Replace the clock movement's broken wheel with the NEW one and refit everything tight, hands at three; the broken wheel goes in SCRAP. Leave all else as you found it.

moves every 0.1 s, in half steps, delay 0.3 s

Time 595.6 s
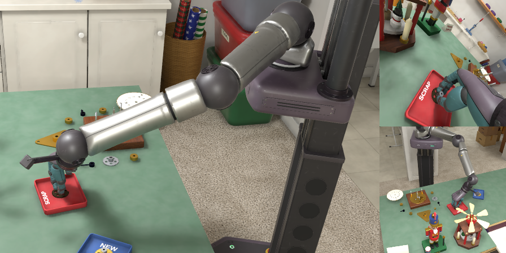C532 R439734541504600504459498591008t514533624i524556625m506557626r490543556l478541551e530645531

R504494501i500501500m501501500r500499504l500500503
R508480494500498500500r500500504l500500503
R515466481r500500502l500500502
R532460451499494501500r500500502
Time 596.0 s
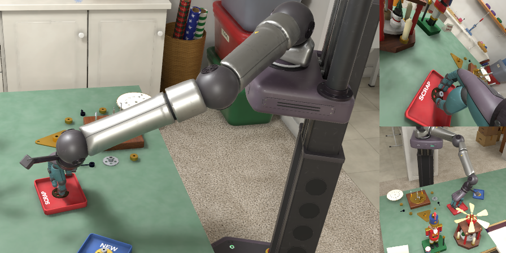C532 R439734541504600504459498591024t515527624i524566625m506566626r490541561l478540555e530645531

R553466423499492501500r500500502
R568476399497490503500l501500501e569486458
R574482392497490503500r500499501e570494461
R576488390497490503500r500499501e564498467
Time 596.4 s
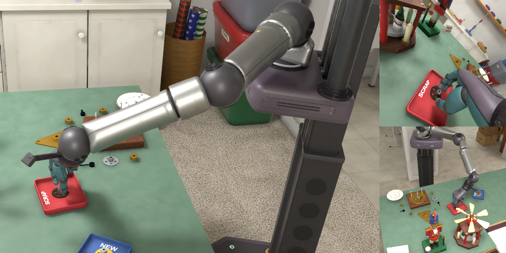C532 R440730538504600504458498591024t515527624i524566625m507566626r490541564l478540558e533642528

R576492390499490501500l500499501e557500474
R574496389499490501500e549506480
R574498389499490501500e545512484
R573502390496490502500
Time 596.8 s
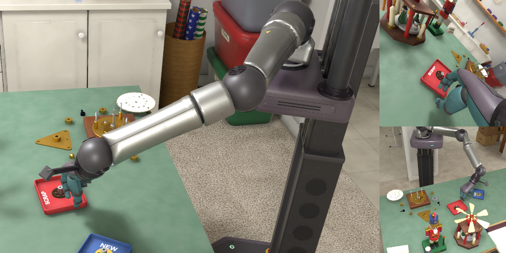C532 R452726520502600502453499588024t515527624i524566625m507566626r490540566l479540559e545640521

R572506394496490502500
R559510410497492500500
R546514433499494501500
R526512464
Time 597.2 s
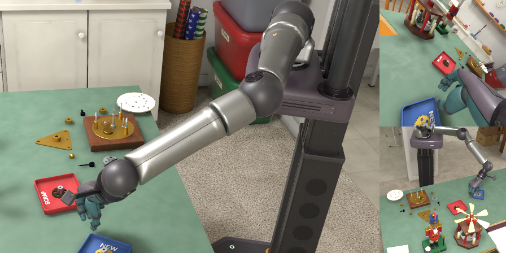C532 R466726498500600501447499585024t515527624i524566625m507566626r490540566l478539560e555641518

hold
R504500498
hold
hold
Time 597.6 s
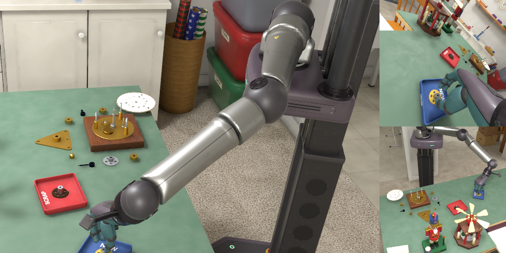C532 R473729487499600501444499583024t515527624i524566625m507566626r490540566l478539560e555644518

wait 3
R502508507
R500518511499500499500
R500524511
R500520508t500503501i500495500m500494500
R502514504
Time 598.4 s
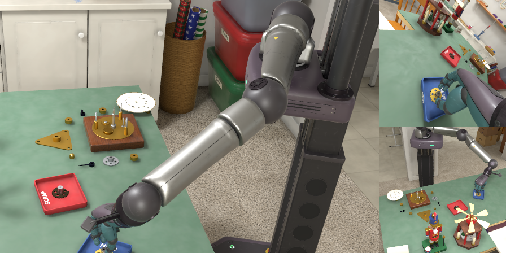C532 R473729487500600500444500583024t515527624i524566625m507566626r490540566l478539560e555645518

Rt500504500i500495500m500494499
R501502501t500505500i500495500m500494500
Rt500505500i500495500m500495500
Rt500504500i500495500m500495500
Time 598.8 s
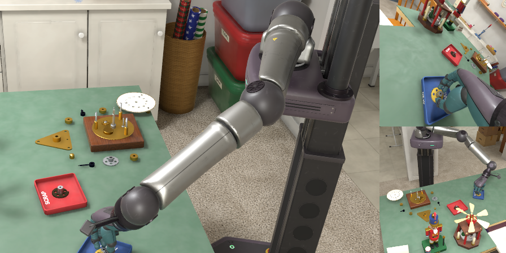C532 R473733488500600500444500583018t515529625i524563625m507562626r490540566l478539560e554646519

Rt500501500i500495500m500499500
Ri500494500
R503494503t500504499i500498499m499497499
R503480506t501511497i499497498m499494498r500501498l501501498
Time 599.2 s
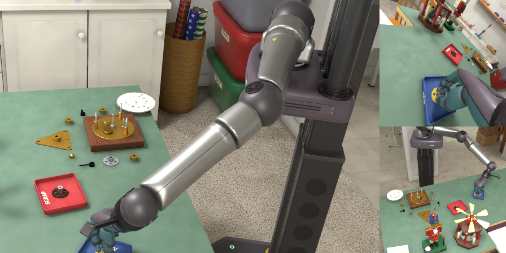C532 R473734488500600500444500583008t515533625i524557626m507556626r490540566l478539560e554647519

R503462514500502500500t501515496i499497498m499493497r500500497
R503442541500506500500t501514496i499496498l501501497
R502432574500514500500i498494498m500493497r500500497
R503434602500520500500t500511496r500500497l500500498e548442482
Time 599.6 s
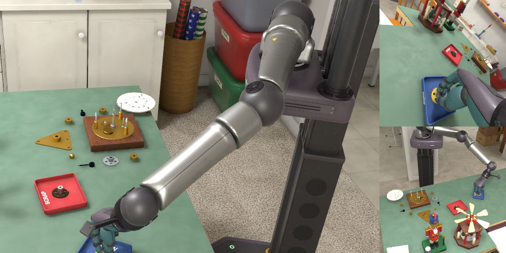C532 R473733488500600500444500583006t515534625i524554625m506555626r490540566l479539559e554646518

R504442619501522501500t500512496r500500497l500500498e541448486
R503454626501524501500t500514495i499492497m499492496r500500497l500500498e528454491
R501460630501524501500t500515495r500500497l500501498e517454497
R503466631500526500500t501517494i498491497m499491495l500501498e506458500
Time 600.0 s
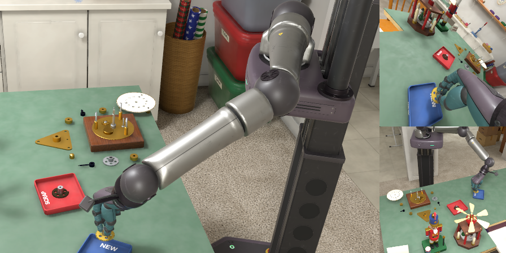C532 R473722500500600499451501587004t516536624i523555625m506555626r490540562l479540556e563634515

R503470634501526499500i498492497r500501498l500501498e496468502
R503474634501526499500t501516494l500501498
R502476636501526499500t500514495i498493497m501492496r500501498
R502478636501526501500t500511496i498495498m501494497
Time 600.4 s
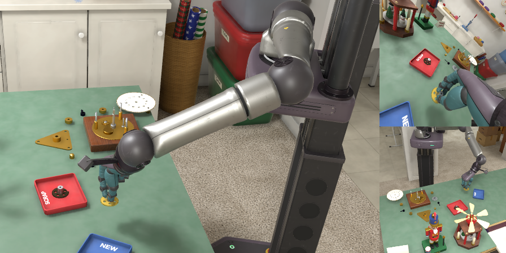C532 R473716519500600499462500593003t515536624i524554625m505555625r490540559l479541553e565627514

R503480634501526501500r499501499e466482510
R503482634501526501500l500500499e465484511
R503484634500526500500r499502499e457486514
R502486636500526500500e448490517
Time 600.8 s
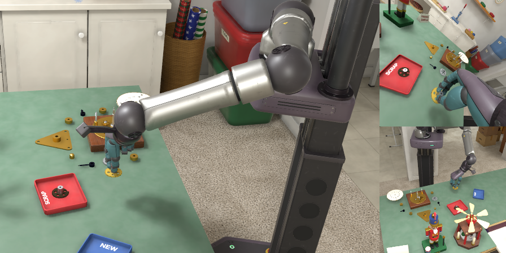C532 R473712542500600500477501597004t515536624i524554625m506555625r491541557l478542551e562622515

R502486636500526500500e443494520
R502488636500526500500
R504490636500526500500
R504492636500526500500
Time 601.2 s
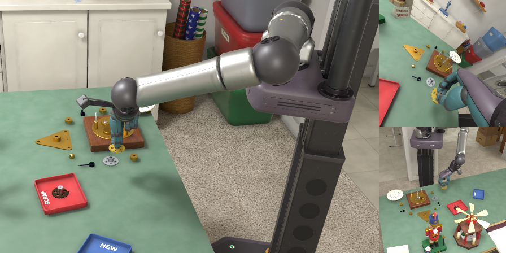C532 R473709568500600500494500600004t515535624i524554625m507555625r490543556l478542551e553619518

R504492636501526501500
R504494636501526501500e422506545
R503496631501526501500e421512549
R502500612500522500500
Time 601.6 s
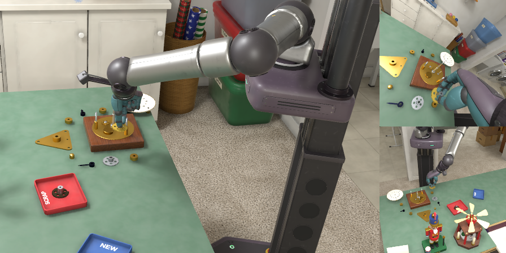C532 R473708588500600499508501600004t515535624i524554625m507555625r490543556l478542551e543617522

R503504585500516500500
R503504549500510500500
hold
hold
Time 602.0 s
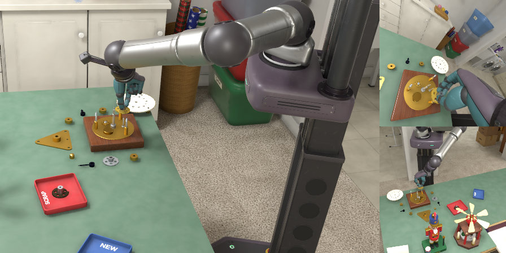C532 R473707613500600499524501597004t515535624i524554625m507555625r490543556l478542551e528618532

hold
hold
hold
hold
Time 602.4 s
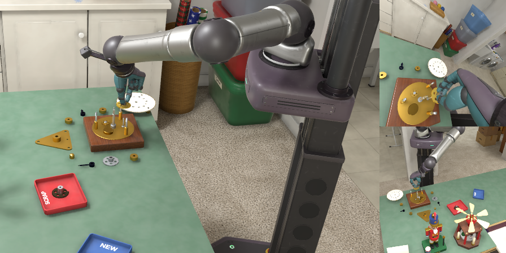C532 R473708617500600500527500596004t515535624i524554625m507555625r490543556l478542551e526618533

R503512503504500496500
R503526503505500491500
R503544503505500491500
R501552501
R501548501
R501536501
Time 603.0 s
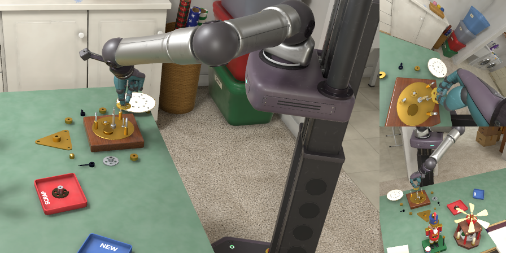C532 R473710617503600502527497596004t515535624i524554625m507555625r490543556l478542551e525622534

R501524501
R501518501
Rt499512496
R503504503
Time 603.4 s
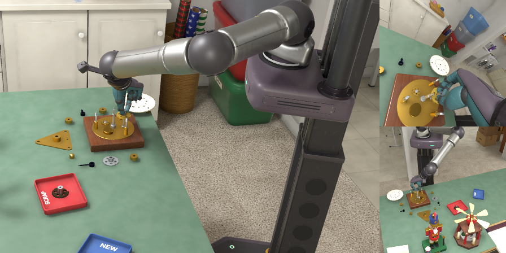C532 R473718617504600503527496596004t515535624i524554625m507555625r490543556l478542551e524627534

hold
hold
hold
R501514501
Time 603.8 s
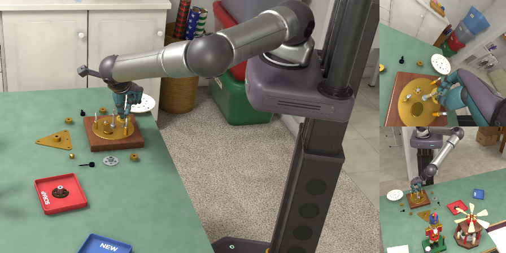C532 R473720617504600503527496596004t515536624i524554625m507555625r490543556l478542551e524628535

R501528501t500513496i499494498m499492497
R501536501e497534503
R501532501m499492496e497528503
Rt500514495e499518501
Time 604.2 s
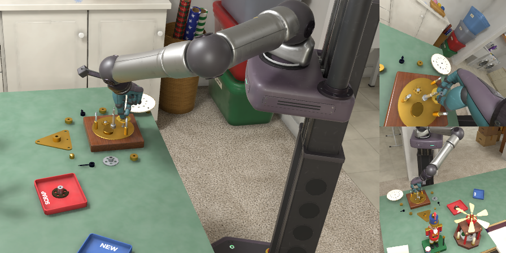C532 R473721617504600502527496596004t515536624i524554625m507555625r490543556l478542551e524628535

Ri498494497m500492496
R501500501t500515495
hold
hold
